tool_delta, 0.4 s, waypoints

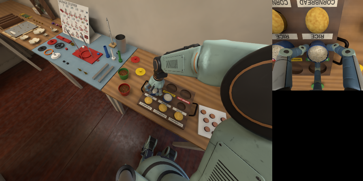R 124 558 309, 0 100 0, -49 0 87, 53, tips 0 -34 146, 30 17 146, -30 17 146. Base. Camera 613, 0 88 48, 100 0 0

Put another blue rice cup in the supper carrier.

R500499504500500500503t500498500i502502500m498501500 B500500500
